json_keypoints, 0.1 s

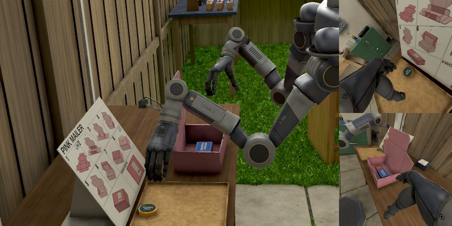R 397 -265 953, -20 38 -90, 78 62 9, 96, tips 15 -12 123, 21 106 124, 4 107 125, -13 107 122, -28 104 102. L 570 311 904, 0 0 -100, -32 -95 0, 75, tips 15 -2 125, 21 -92 126, 4 -92 125, -12 -93 122, -28 -94 108. Base. Camera 303 1637 1595, 16 -92 -36, -99 -14 -7
{"right": {"points": [421.3, -310.9, 1060.8, 351.9, -300.9, 947.4, 442.6, -229.2, 957.6], "thumb": [14.8, -12.0, 122.8], "index": [20.8, 105.5, 124.2], "middle": [3.6, 106.7, 125.4], "ring": [-12.9, 106.7, 121.6], "little": [-28.2, 104.3, 102.3]}, "left": {"points": [570.0, 311.1, 1023.9, 555.3, 265.9, 903.8, 585.3, 356.2, 903.9], "thumb": [15.1, -1.7, 124.5], "index": [21.3, -91.8, 125.6], "middle": [4.1, -91.9, 125.5], "ring": [-12.4, -92.8, 121.9], "little": [-27.9, -93.7, 107.6]}, "base": [0.0, 0.0, 0.000]}

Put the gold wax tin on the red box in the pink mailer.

{"right": {"points": [421.2, -310.8, 1060.9, 351.8, -300.7, 947.5, 442.5, -229.1, 957.7], "thumb": [15.6, -11.7, 122.9], "index": [20.7, 105.8, 124.6], "middle": [3.5, 106.8, 125.3], "little": [-28.1, 104.5, 102.1]}, "left": {"points": [589.8, 333.4, 1022.4, 581.5, 286.4, 902.4, 598.3, 380.3, 902.4], "thumb": [15.1, -1.1, 124.5], "index": [21.2, -91.9, 125.6], "middle": [4.1, -92.1, 125.5], "ring": [-12.4, -93.0, 121.9], "little": [-28.0, -93.9, 107.6]}, "base": [-0.1, -0.2, 0.000]}
